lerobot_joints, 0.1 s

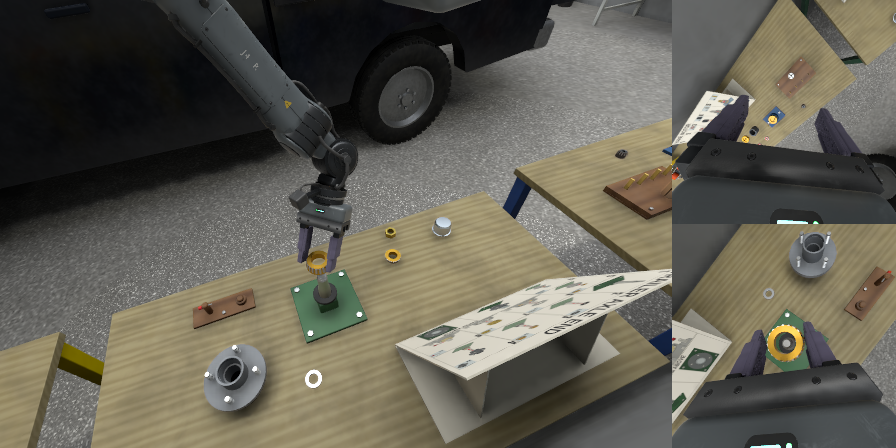R joints 3 95 -76 126 5 -62 -38, 210 -529 198, 30 -50 -81, -86 -51 0, 53. L joints -25 136 32 94 -69 39 -124, 518 386 634, 18 -10 -98, -94 -31 -14, 94. Torso joints 615. Base. Camera 545 -673 696, -58 34 -74, 58 81 -8
{"right_j1.pos": 3.2, "right_j2.pos": 94.9, "right_j3.pos": -76.1, "right_j4.pos": 126.2, "right_j5.pos": 5.0, "right_j6.pos": -61.6, "right_j7.pos": -38.0, "right_grip.pos": 56, "left_j1.pos": -25.1, "left_j2.pos": 135.7, "left_j3.pos": 31.6, "left_j4.pos": 93.7, "left_j5.pos": -69.2, "left_j6.pos": 39.1, "left_j7.pos": -124.2, "left_grip.pos": 100, "t1.pos": 614.8, "forward.pos": 0.0, "left.pos": 0.0, "turn_left.pos": 0.0}

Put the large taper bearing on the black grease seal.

{"right_j1.pos": 3.0, "right_j2.pos": 94.2, "right_j3.pos": -76.1, "right_j4.pos": 125.6, "right_j5.pos": 5.7, "right_j6.pos": -61.6, "right_j7.pos": -38.6, "right_grip.pos": 41, "left_j1.pos": -25.1, "left_j2.pos": 135.8, "left_j3.pos": 31.6, "left_j4.pos": 93.7, "left_j5.pos": -69.2, "left_j6.pos": 39.1, "left_j7.pos": -124.2, "left_grip.pos": 100, "t1.pos": 614.7, "forward.pos": 0.1, "left.pos": -0.1, "turn_left.pos": 0.0}
